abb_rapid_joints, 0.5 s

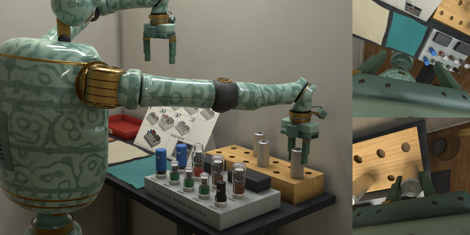R joints 89 31 -77 27 112 -105 29, 637 -426 133, 1 0 -100, 0 -100 0, 39. L joints 135 15 -99 85 164 -116 116, 443 34 414, 0 0 -100, 14 -99 0, 110. Torso joints 319. Base. Camera -570 -1339 624, 60 76 -24, 78 -62 0
T_ROB_R: MoveAbsJ [89.1,30.6,-77.0,27.0,112.1,-104.8,28.5], vmax, fine, tool0;
T_ROB_R: g_MoveTo 38.6;
T_ROB_L: MoveAbsJ [135.3,14.7,-98.9,85.1,164.2,-115.7,115.6], vmax, fine, tool0;
T_ROB_L: g_MoveTo 110.0;
Set_torso [318.6];
Set_base [0.0,0.0,0.0];

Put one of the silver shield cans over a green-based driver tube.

T_ROB_R: MoveAbsJ [93.8,46.5,-82.3,61.1,122.2,-112.8,51.0], vmax, fine, tool0;
T_ROB_R: g_MoveTo 30.7;
Set_base [-0.1,0.0,0.0];
